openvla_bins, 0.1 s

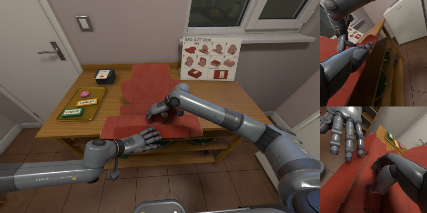R -13 79 661, 0 68 73, -100 -4 4, 53, tips 17 12 123, 27 82 125, 6 81 124, -16 85 121. L -78 207 567, 20 55 81, -78 59 -21, 28, tips 58 -104 74, 33 -143 96, 6 -153 101, -22 -148 91. Base. Head -4 47. Camera 1405, 0 -68 -73

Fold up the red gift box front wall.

128 128 128 128 128 128 96 128 124 129 128 130 128 128 130 128 128 128 128 129 136 118 132 131 125 74 128 128 128 128 128 128 128 128 128 128 128 129 128 128 128 128 128
